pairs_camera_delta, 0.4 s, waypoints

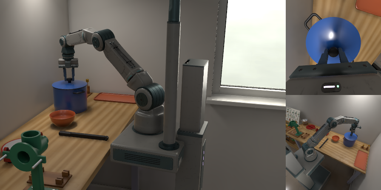R -436 -96 2048, -1 95 31, 99 -2 10, 33. Base. Camera 1590, 1 -95 -31

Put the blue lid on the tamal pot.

position x=+0 y=+0 z=+0 grip=+26
